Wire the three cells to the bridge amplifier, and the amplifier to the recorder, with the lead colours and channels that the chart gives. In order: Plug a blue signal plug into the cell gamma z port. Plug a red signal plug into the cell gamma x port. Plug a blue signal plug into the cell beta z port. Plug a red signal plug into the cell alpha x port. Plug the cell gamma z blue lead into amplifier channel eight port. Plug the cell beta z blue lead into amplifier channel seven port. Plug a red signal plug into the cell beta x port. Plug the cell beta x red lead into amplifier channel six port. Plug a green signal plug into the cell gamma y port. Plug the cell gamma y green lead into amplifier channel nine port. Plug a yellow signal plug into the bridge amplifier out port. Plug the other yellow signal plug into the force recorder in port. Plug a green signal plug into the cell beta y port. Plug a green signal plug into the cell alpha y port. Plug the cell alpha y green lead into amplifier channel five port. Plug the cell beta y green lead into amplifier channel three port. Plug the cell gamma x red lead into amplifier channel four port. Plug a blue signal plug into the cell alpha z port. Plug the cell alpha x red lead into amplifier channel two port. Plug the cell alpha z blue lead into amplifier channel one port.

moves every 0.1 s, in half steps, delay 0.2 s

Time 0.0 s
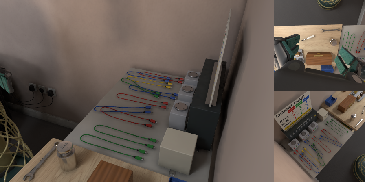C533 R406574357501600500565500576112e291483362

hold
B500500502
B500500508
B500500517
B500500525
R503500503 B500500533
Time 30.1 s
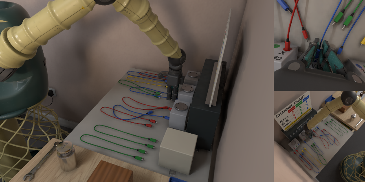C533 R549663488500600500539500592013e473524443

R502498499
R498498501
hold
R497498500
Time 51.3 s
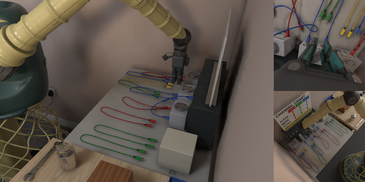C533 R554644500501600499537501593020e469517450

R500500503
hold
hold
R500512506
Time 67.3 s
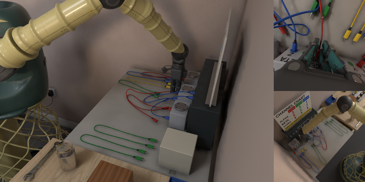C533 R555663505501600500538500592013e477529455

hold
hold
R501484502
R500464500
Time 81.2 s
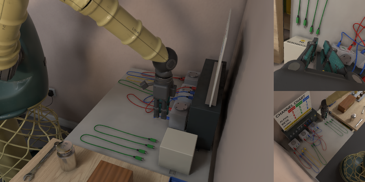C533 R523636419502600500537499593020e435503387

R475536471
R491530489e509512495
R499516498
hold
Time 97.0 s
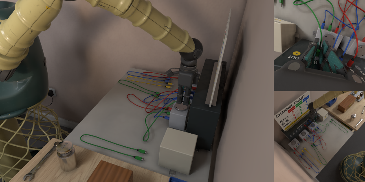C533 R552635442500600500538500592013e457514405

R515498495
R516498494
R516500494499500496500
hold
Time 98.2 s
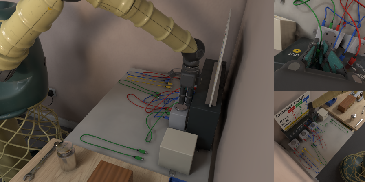C533 R554635441501600500538500592013e458514405

hold
R501492502
R501474502
R499460514e489486502
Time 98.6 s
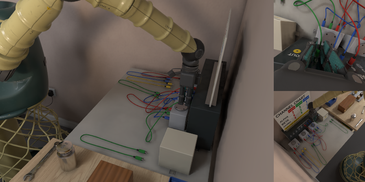C533 R553635441501600500538500592020e457514405

R501454544e493484519
R503462574e504486541
R507484597e515492561
R505504607e526500570
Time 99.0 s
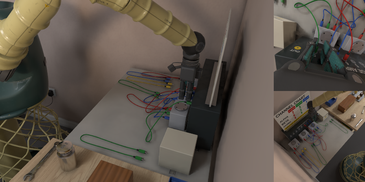C533 R553628445501600500538499592020e456511407

R505510607e526504573
R504510610e526508573
R504510610e524512574
R504510612e523514575
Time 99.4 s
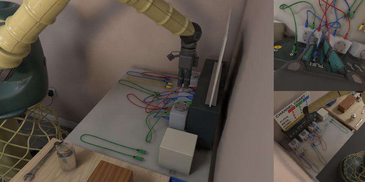C533 R555627469501600500538500592020e462511425

R506510611e523516575
R506510608e521518574
R506510608e520520575
R506510608e517524575
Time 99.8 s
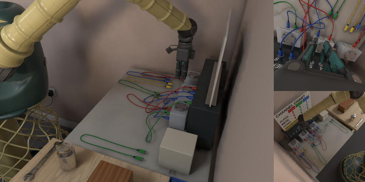C533 R557629490501600499538500592020e466513437

R504512610e515528576
R505524598e516532571
R503550571e521538556
R501566541e521540537
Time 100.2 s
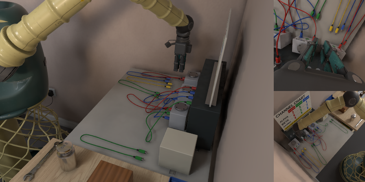C533 R558632516501600500538500592020e471520458

R502560514e517532517
R500540503
R499516498
hold
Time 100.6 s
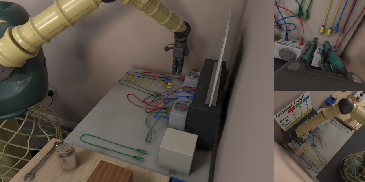C533 R559643524501600499538500592020e474526463

hold
R500500500
hold
R498500501
R490508503
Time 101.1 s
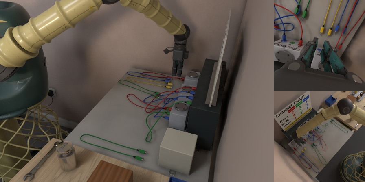C533 R559645524501600500538500592020e474527463

R478518508
R461534515
R446548523
R444562524
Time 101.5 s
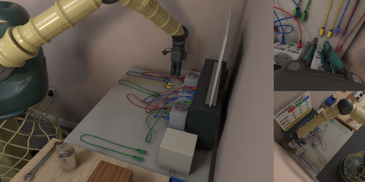C533 R556648525501600500538499592020e474527464

R452572520e507518523
R471572512
R490560503
R497542500
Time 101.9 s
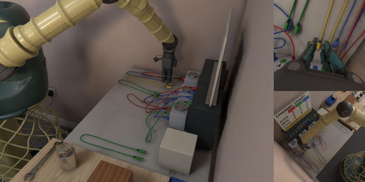C533 R545662530501600500538500592020e474528469

R500528500
R500512500
hold
R498500501500500500490
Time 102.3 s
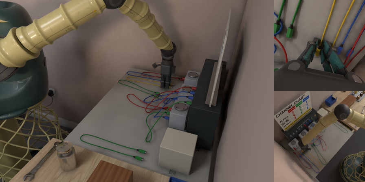C533 R545671530501600500538500592020e476533472

R498500501500500500480
hold
R500500500
hold
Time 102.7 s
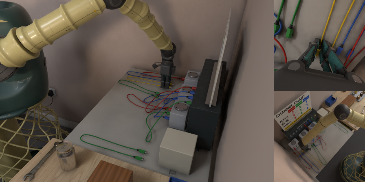C533 R545671530501600500538500592013e476534472

hold
R500480500
R500458500
R500428500e482460482
R499406498e475450477
R498394494e471444472
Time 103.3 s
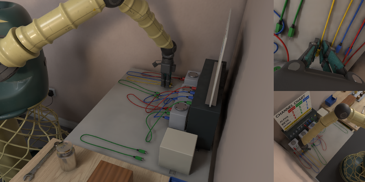C533 R545665530501600500538500592013e474529470

R497392487e470442468
R496404461e468444454
R491424431e471448438
R489454407e475458424
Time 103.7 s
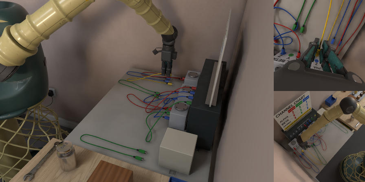C533 R544646529502600500538499592013e469519465

R487476395e479466420
R486490391e479472420
R486490391e478476422
R486490391e478478422
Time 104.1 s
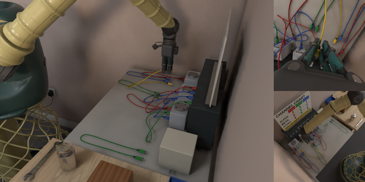C533 R542634511502600500538499592013e463509450

R484490390e475480421
R484490390e473484423
R486492391e471488423
R487490393e470490425
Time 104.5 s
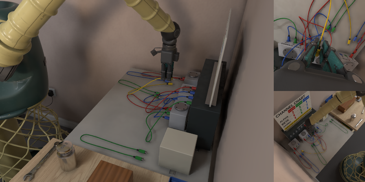C533 R539632487501600501538499592013e457504432

R486490391e469490424
R486490391e467492425
R486490391e465496425
R489492391e464500428
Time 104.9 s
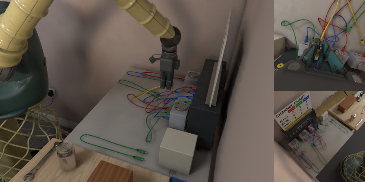C533 R535631463501600501538499592013e451502415

R495498393e471506433
R516510405e491520447
R539524422e513534463
R545528451e525534484
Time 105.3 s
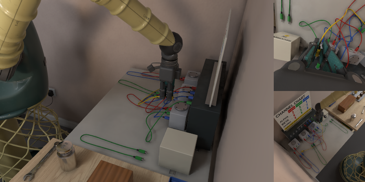C533 R532629440501600501538499592013e443502399

R534524476e523524496
R518510493e514512504
Re503502503
hold
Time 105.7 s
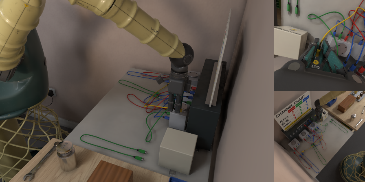C533 R540635428500600500538500592013e447509393

hold
hold
hold
R501498502
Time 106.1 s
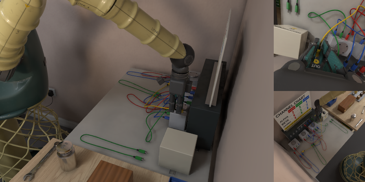C533 R541635427501600500538500592013e447509394

R505500503
R510500502
R511500504
R511498501
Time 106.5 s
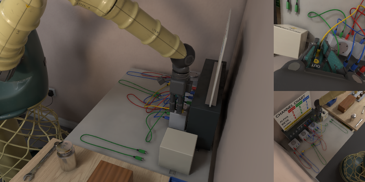C533 R541635428501600500538500592013e448510394

R510498499
R510498499
R509500498
R510500497
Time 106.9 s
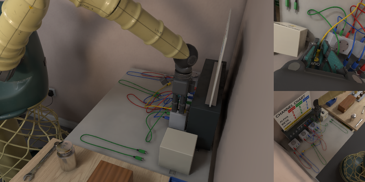C533 R544635428501600500538500592013e449511395

R512498495
R513498497
R513500497
R515500495
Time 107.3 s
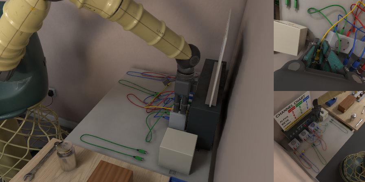C533 R546635427500600500538500592013e451512395

R516500494
R518500493
hold
R506500498
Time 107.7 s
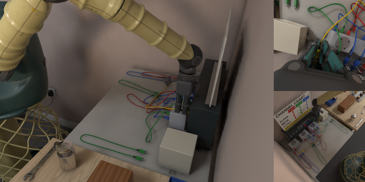C533 R547635426500600500538500592013e452513395

R503500500
R498500501
hold
R498498501
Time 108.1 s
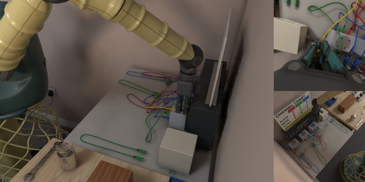C533 R547635426500600500538500592013e451513395

hold
hold
R498498501500500500510
R498498501500500500507
hold
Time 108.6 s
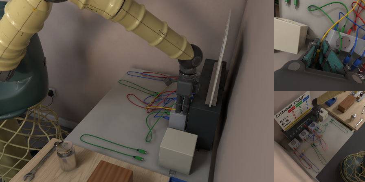C533 R547635426501600500538500592013e451512395

hold
R498492501
R498476501e489492493
R498458510499498498500e486486496
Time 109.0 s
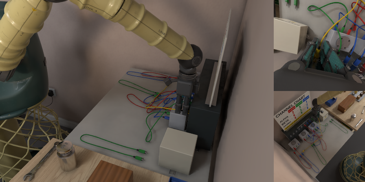C533 R547635426501600500538500592020e451512395

R501452528499494498500
R503460553500486500500
R505480577500474500500
R504498591500466500500
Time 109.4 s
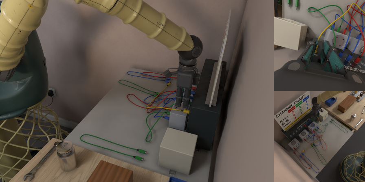C533 R547627430502600500535500594020e449509395

R505506601500464500500e531512539
R506506605500464500500e534516542
R505506607500462500500e533516548
R504506610500462500500e533514551
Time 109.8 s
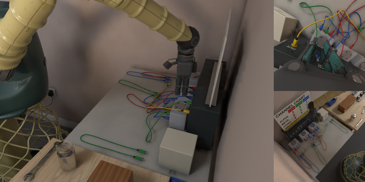C533 R549626450501600500512500599020e453509403

R506506608501464502500
R506506608503464500500
R506508605502464499500
R505506607502464499500e530522556
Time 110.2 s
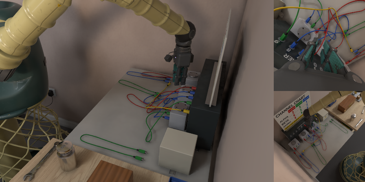C533 R551627473501600500484501599020e460513415

R505506607500462500500e531528555
R506506608500462500500e529528559
R507508607502464499500e528526563
R505508607502464499500e526528564
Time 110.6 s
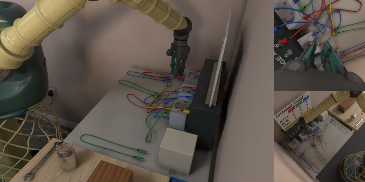C533 R552629496501600499457501590020e467517427

R505506607502464499500e525532566
R506506608502464499500e523534567
R506508608502464499500e523536570
R505508601500464500500
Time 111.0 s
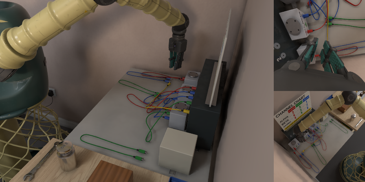C533 R554630519501600500434501575020e473524442

R505508585500462500500
R505518570502468499500
R503546553502484499500
R502566536
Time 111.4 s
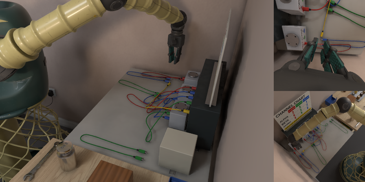C533 R556633541501600500415501553020e478533459

R502562517e515536514
R501538504502500499500
R499516498
hold
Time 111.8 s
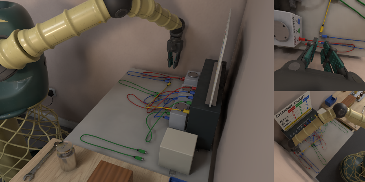C533 R556645546501600500414501551020e481541464

hold
hold
R494510487
R486522475500502500500
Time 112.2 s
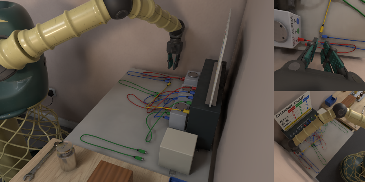C533 R556645546501600500414501551020e481541464

R478538459500504500500
R473550447500506500500
R473564447
R476572457498504501500e509518477
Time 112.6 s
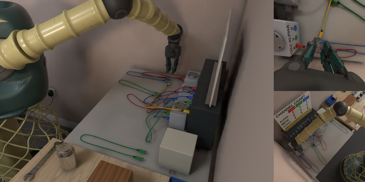C533 R552653538501600500415501553020e481539458

R486568478
R495556494
R498538501
R498526501
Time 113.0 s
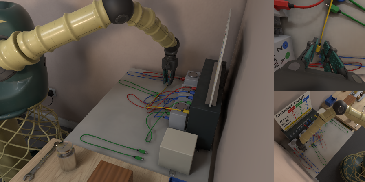C533 R549666532501600500416501555020e483543455

hold
R500504500
R500500500502500499490
R500500500502500499480
